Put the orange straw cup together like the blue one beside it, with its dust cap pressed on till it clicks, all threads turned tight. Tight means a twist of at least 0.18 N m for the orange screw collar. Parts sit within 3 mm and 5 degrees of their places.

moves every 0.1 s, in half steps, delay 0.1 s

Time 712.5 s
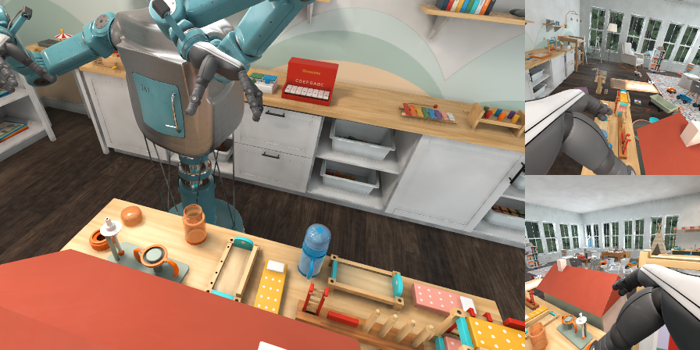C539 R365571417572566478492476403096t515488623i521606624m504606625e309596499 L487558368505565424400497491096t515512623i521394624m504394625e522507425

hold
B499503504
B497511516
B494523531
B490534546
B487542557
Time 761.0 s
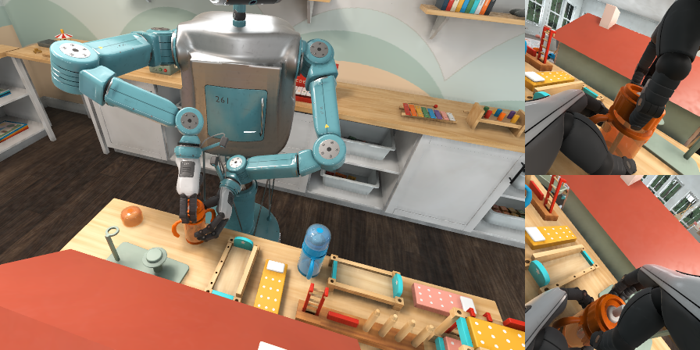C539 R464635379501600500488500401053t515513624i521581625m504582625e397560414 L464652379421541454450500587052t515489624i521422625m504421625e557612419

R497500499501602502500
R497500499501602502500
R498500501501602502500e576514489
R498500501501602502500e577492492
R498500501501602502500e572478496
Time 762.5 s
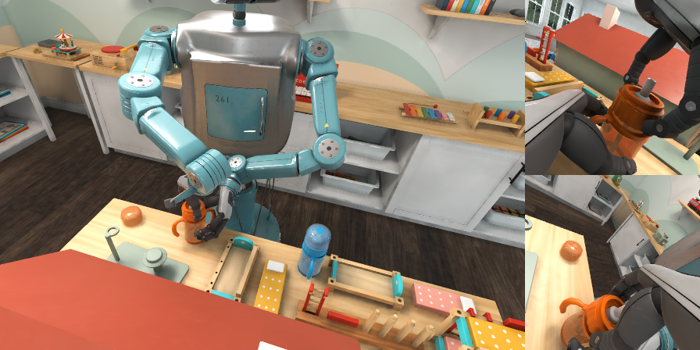C539 R463635379500600500450500587053t515512624i521580625m504581625e433573409 L464651378421541454450501587052t516489624i522423625m505421625e557611419

hold
Rt501507500i500496500m500498500
Rt501500500i500501500m500500501
Rt500499500m500501500
R500498500500492500500t500499500i500502500m500502500
R501500497500472500500t500499500i500502500m500503499
R502500499500450500500t500498500i500503500m500503500
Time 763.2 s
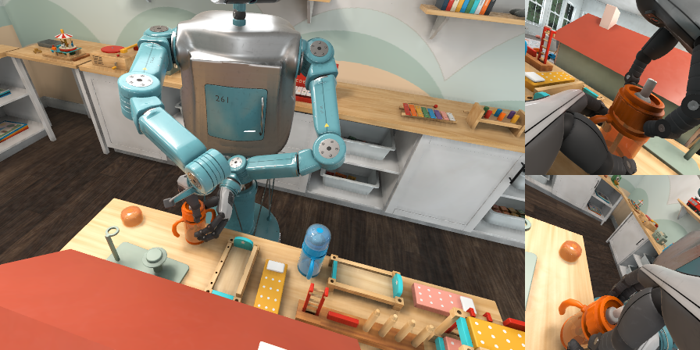C539 R463635379500600500449500586057t516509624i521581625m504582626e433573409 L464652378421541454450501586052t516489624i522423625m504421625e557611419

R502500499500426500500t499497500i500504500m500503500
R502500499500408500500
R504500499500402500500e484464497
R502500499500402500500m500501500
R500500500500400500500t500501500e468456498
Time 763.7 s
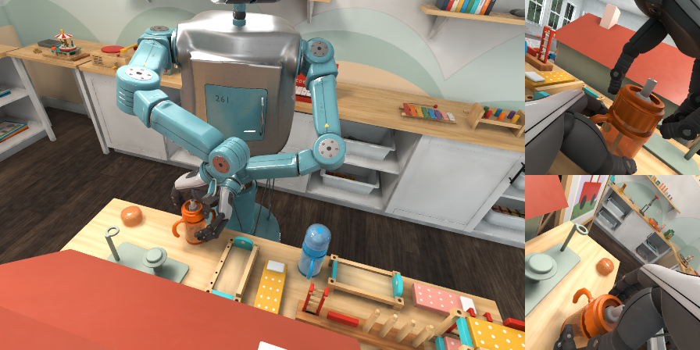C539 R464635378500600500406500534064t515506624i521586625m504586625e432568408 L464652378421541454450500586052t516489624i522423625m504421625e557611419

R500500500500400500500
R503500501500402500500
R503500501500402500500
R503500501500400500500e439474507
R503500501502400499500
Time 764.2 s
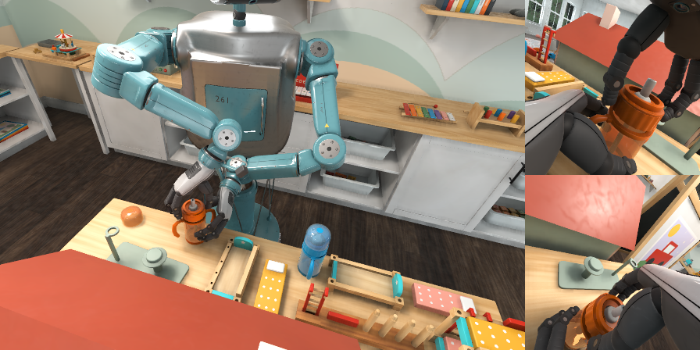C539 R464635378500600500416500446064t515507624i521586625m504586625e421558408 L464652378421541454450500587052t516489624i522423625m504421625e557612419

R501500504502402499500
R501500502500402500500
R501500502500402500500
R501500502502400499500
R501500502501400497500
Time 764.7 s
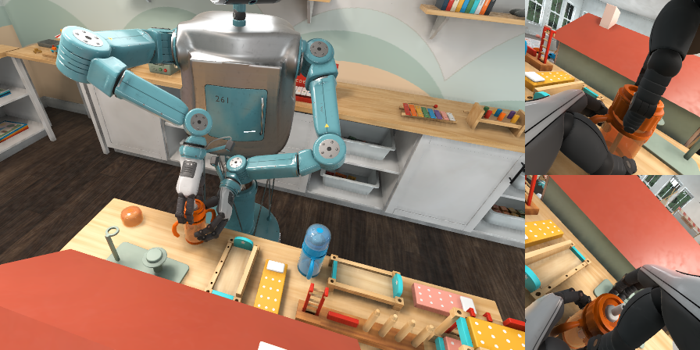C539 R464635379499600500491500400064t515507624i521586625m504586625e403552412 L464652378421541454450500587052t516489624i522423625m504421625e557612419

R499500503499402498500e436496531
R498500501500412500500e451508524
R499500498502426499500e467506517
R501500497501456497500
R501498497499482498500
